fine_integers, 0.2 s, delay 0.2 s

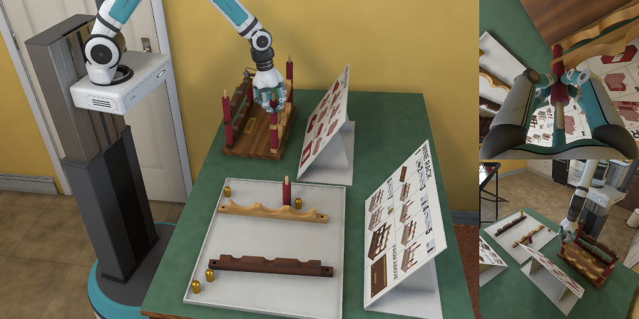R 562 212 215, 18 -3 -98, 95 28 16, 21, tips 0 -18 146, 18 -6 145, 11 15 146, -11 15 145, -17 -6 145. Base. Camera 1048 -1117 1043, -35 72 -60, 92 38 -7
56200,21158,21516,17903,23812,1229,2100,0,-1845,14558,1779,-585,14542,1122,1476,14556,-1077,1505,14536,-1719,-550,14535,0,0,0

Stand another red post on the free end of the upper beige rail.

56153,21211,21189,17901,23807,1242,1881,0,1048,12463,-2015,547,11241,-1205,-1800,11256,1210,-1687,11343,1972,644,11347,-1,-3,1
